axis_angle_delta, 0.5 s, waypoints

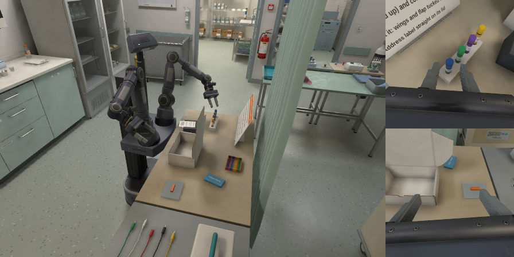R 235 -447 1049, 85 3 -53, 11 -99 12, 110. L 454 219 947, 48 -57 -67, -76 -65 0, 38. Base. Camera 747 -1361 1771, -24 80 -55, 95 30 3

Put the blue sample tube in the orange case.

right position: 0.0 0.0 0.0
left position: 1.3 -1.5 -2.5; gripper: 0.0
